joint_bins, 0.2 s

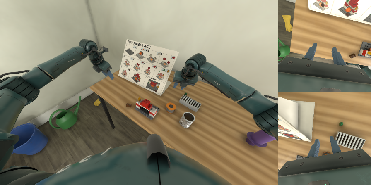R joints 66 32 -63 86 -124 89 54, 583 -170 104, 32 2 -95, -12 -99 -6, 35. L joints 72 45 -63 78 -105 83 -1, 597 279 135, 27 -15 -95, -50 -87 0, 51. Torso joints 310. Base. Camera 110 11 500, 70 10 -71, 14 -99 0

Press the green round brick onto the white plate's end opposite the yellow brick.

126 127 128 103 120 127 147 80 128 128 128 128 128 128 128 117 128 128 128 128
